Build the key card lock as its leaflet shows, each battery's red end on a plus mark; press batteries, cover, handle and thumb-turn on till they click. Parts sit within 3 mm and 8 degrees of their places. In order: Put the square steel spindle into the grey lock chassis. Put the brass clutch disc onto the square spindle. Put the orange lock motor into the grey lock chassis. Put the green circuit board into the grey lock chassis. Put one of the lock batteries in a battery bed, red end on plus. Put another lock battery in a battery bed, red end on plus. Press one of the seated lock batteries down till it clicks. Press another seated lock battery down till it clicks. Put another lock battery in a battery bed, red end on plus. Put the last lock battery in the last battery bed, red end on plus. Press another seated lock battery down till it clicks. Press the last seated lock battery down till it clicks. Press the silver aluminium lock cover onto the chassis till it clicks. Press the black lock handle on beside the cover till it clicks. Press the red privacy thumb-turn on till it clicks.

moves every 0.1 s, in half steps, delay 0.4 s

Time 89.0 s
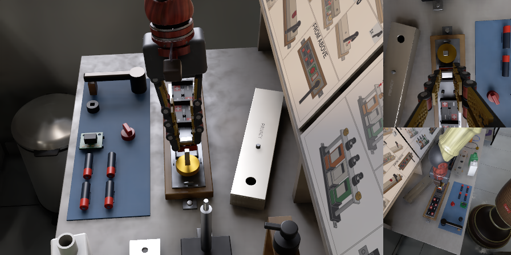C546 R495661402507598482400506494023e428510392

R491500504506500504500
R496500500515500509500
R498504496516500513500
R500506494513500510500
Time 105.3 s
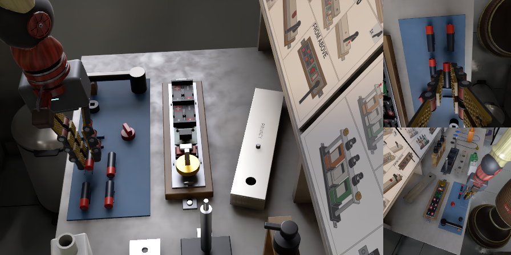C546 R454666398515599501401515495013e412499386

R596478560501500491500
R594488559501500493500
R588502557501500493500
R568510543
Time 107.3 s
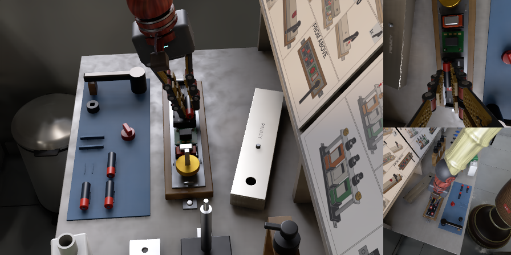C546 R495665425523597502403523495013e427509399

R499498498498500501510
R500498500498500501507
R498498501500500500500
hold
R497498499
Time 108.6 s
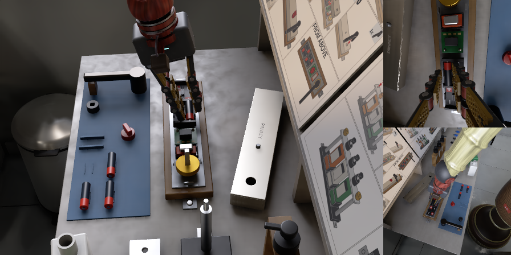C546 R495666425522597501403522495020e428510400

R424498436500500504500
R418508432500500506500
R414516434499500507500
R417516435499500507500
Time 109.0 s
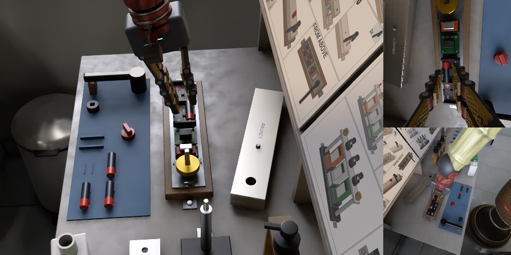C546 R491660422521598501402521495020e424505397

R420520438499500507500
R429522443
R448518457500500504500
R465510473
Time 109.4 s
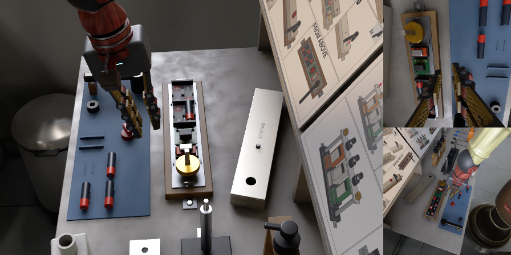C546 R475662409518598501402518495020e419500391

R484504487499502503500
hold
hold
hold
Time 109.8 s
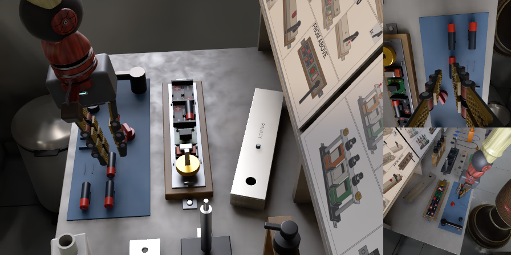C546 R463666398515599501401515495020e418499386

R498518501500498500507
R498536501
R497532499
hold
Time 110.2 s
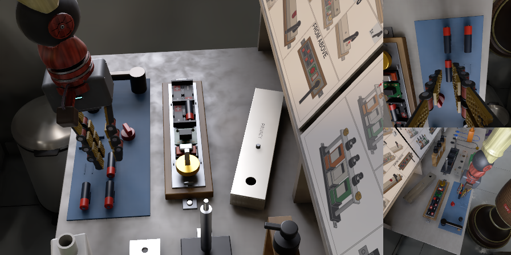C546 R462667397514599501401514495020e418499386

hold
hold
hold
R498498501
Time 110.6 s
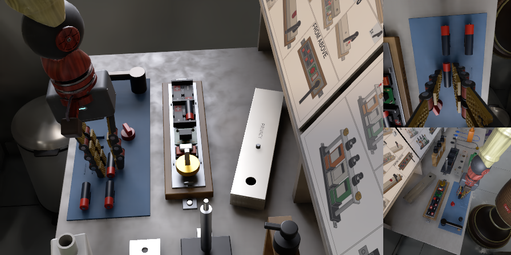C546 R462672397514599501401514495022e421503387

hold
hold
R497498499500500500480
hold
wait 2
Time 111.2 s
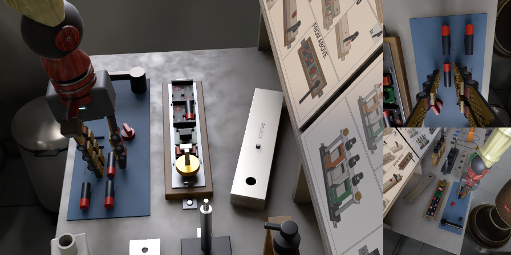C546 R462672397514599501401514495027e421503386

R500496500
hold
hold
hold
hold
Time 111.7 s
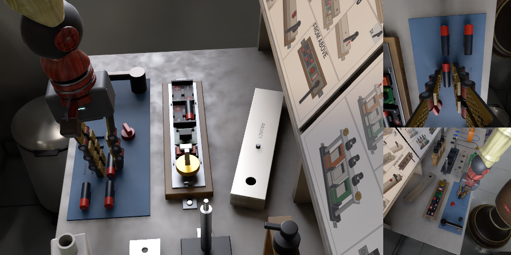C546 R461672397513599501401513495016e421503387

hold
R502474506
R511452517
R536450546500500496500
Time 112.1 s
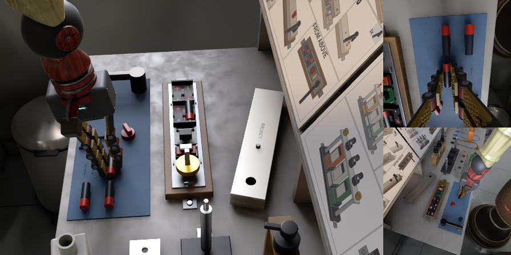C546 R462672397514599501401514495013e421503387

R556466572500500496500
R570476590500500496500
R574478595502500495500
R574478595501500493500
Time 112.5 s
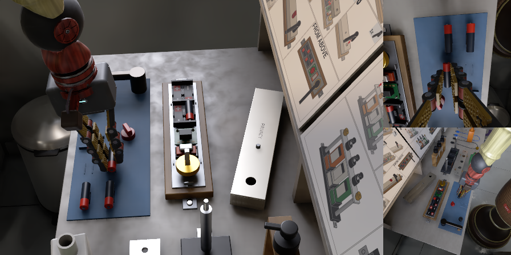C546 R463667399514599501401514495013e419500387

R571478594503500492500
R567488589501500493500
R564500582501500493500
R549510562
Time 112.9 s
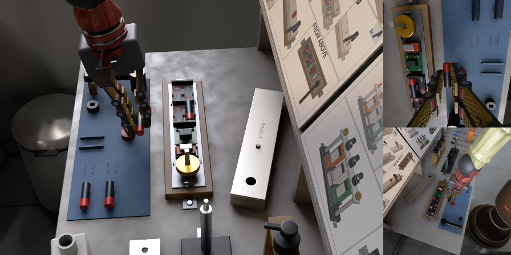C546 R476662415517599501402517495013e420501395

R532510541503498497500
R513504516
hold
R498496496
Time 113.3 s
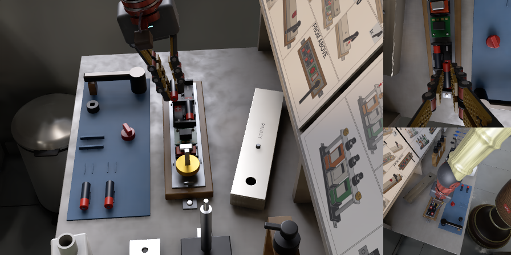C546 R490661434521598501402521495013e423506404

hold
hold
hold
R499500498
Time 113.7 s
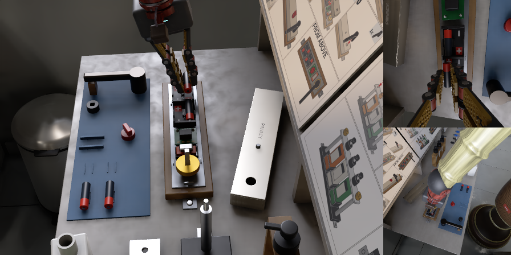C546 R494663439522598502403522494013e425510406

R498504496499502498500
R498508496
R499510498
R500508500
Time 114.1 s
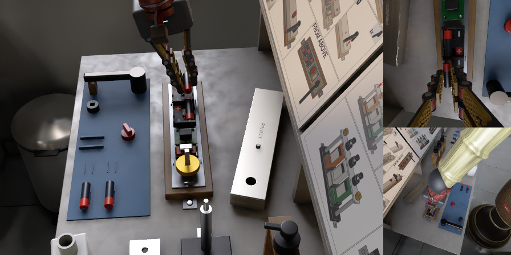C546 R495663439522598502403522494013e425510406

R499508498
hold
hold
R497498499
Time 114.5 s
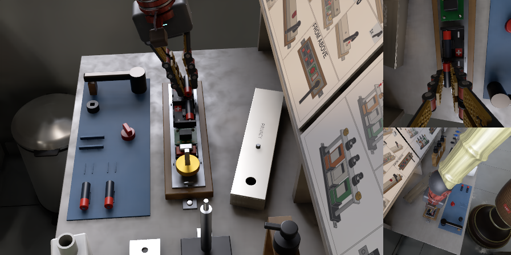C546 R495665439523597501403523495013e425511407

hold
hold
R499498498500500500510
R499498498500500500507
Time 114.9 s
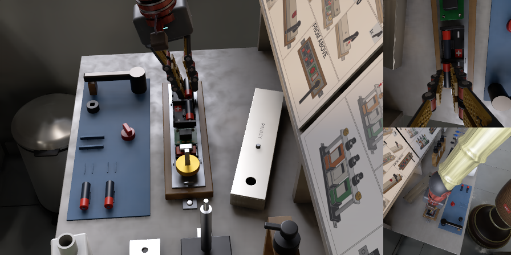C546 R495666439523597501403523495013e426512407

hold
hold
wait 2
R496492500
R493484499
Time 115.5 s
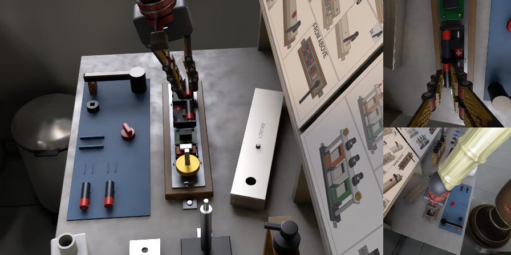C546 R495666439523597501403523495017e426512407

R493480499
hold
R497492499
hold
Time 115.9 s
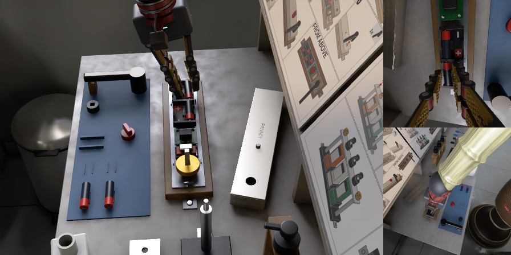C546 R494665439523597501403523495020e426512407

hold
R499498498500500500480
hold
hold
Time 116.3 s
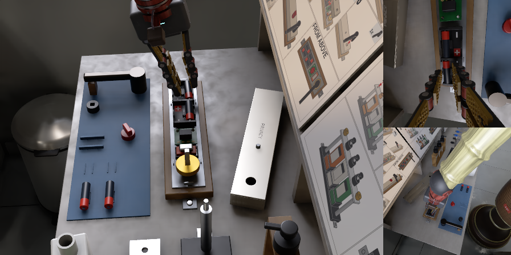C546 R494663439523597501403523495020e425510407

R497496499
hold
hold
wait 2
R499502498
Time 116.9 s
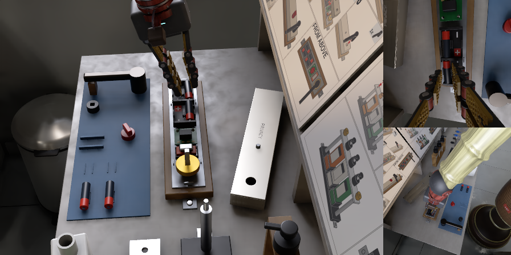C546 R494664439523597501403523495018e425510407

R502510499
R504518498
R506520500
R504516498
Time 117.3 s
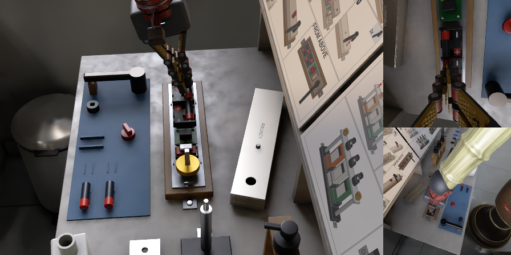C546 R494664439523597501403523495000e425510407

R504518498
R502508499
R497490497
R495478483
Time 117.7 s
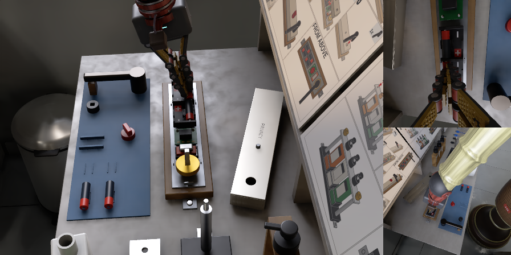C546 R494666439523597501403523495000e426512407

R495474457
R496482432
R499494425
R502506441
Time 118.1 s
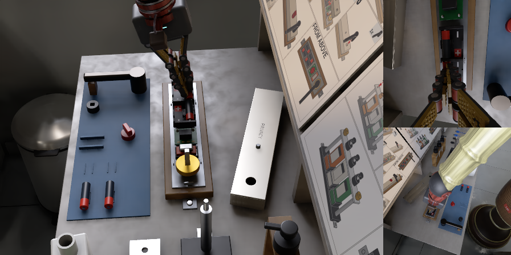C546 R494666439523597501403523495000e426512407

R506516472
R504522494
R505520502500500500500
R503516501
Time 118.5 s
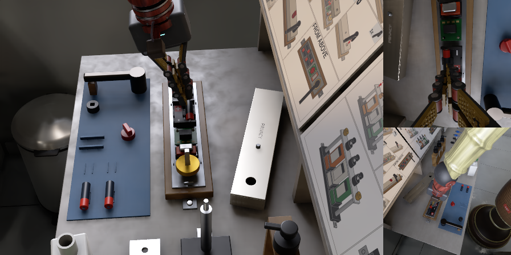C546 R494663428523597501403523495000e425508401

R503518501
R500508500
R496490500
R494482500
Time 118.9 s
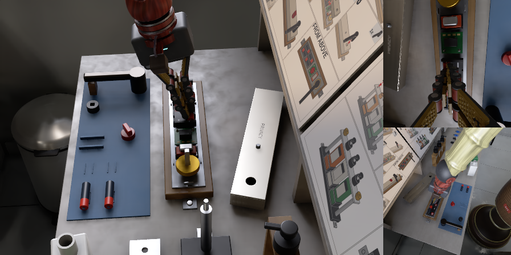C546 R495666425523597501403523495000e427510399

R493482499
hold
R495492498
hold
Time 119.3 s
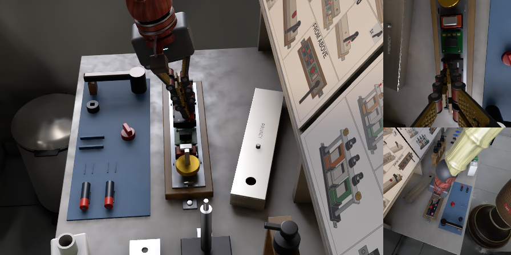C546 R495666425522597502403523495000e427510399

R497494499500500500527
R490480487
R477466471501500502500
R457474442500500504500
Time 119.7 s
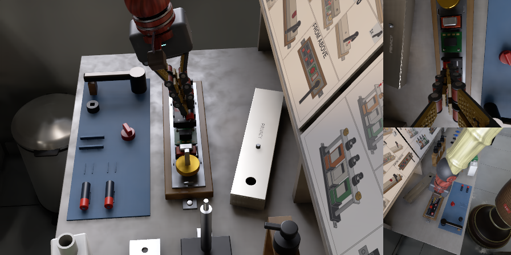C546 R494663425523597502403523495000e426508399

R439494419
R429508406498500505500
R428510404499500507500
R429510406499500507500
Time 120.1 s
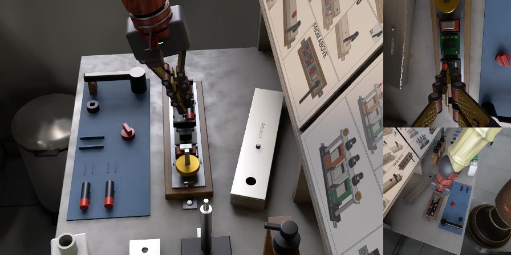C546 R493661422522597502403522495000e424505397

R427512407499500507500
R431516412
R438520418498500505500
R453518439
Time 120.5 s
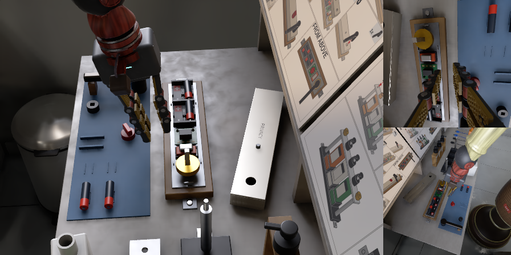C546 R480661405519598502402519495027e420499388

R469512461
R484504483499500503500
hold
R500496500e510500502
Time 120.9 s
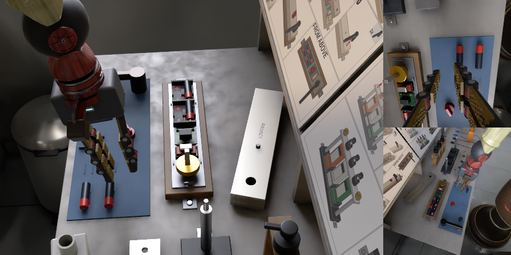C546 R466664387516599501401516494027e420498378

Re508502503
hold
hold
hold
